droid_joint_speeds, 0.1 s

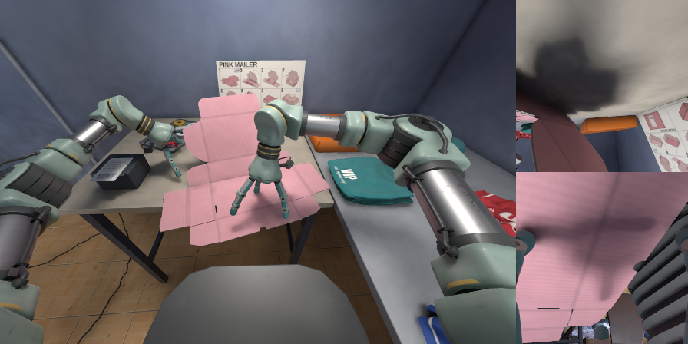R joints 95 20 -90 97 -99 104 41, 420 -11 890, -28 16 -95, -96 -7 28, 142, tips 0 -77 148, 71 41 147, -71 41 147. L joints 82 41 -68 57 -96 91 28, 665 245 913, 23 -64 -73, 78 57 -25, 142, tips 0 109 127, 96 -55 129, -95 -55 129. Torso joints 251. Base. Camera 107 -1 1294, 74 -2 -67, -2 -100 0

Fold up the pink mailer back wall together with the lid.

[-0.23, 0.11, 0.29, 0.07, -0.01, -0.35, 0.74, 0.00, 0.000, -0.010, -0.006, 0.000, 0.000, 0.000, 0.000, 0.000, 0.000, 0.06, -0.01, -0.04, -0.08, -0.06, 0.02, -0.06, 0.00, 0.000, 0.000, 0.000, 0.000, 0.000, 0.000, 0.000, 0.000, 0.000, 0.000, 0.000, 0.000, 0.00]
